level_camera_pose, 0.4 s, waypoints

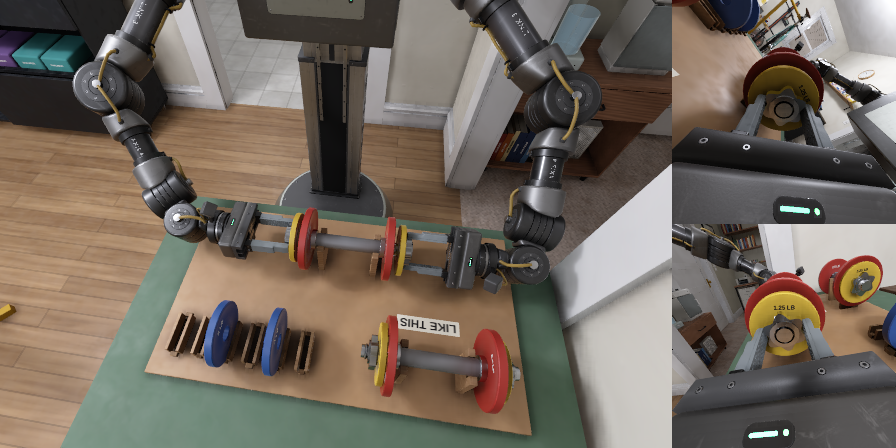R -104 591 369, 99 0 -14, -14 -6 -99, 50. L 141 593 332, -99 0 15, 11 -69 72, 50. Camera 1500, -1 83 56, 100 1 0
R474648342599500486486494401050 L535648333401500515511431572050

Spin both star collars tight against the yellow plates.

R474648343599500486490574433038 L535648333401500514514512598038
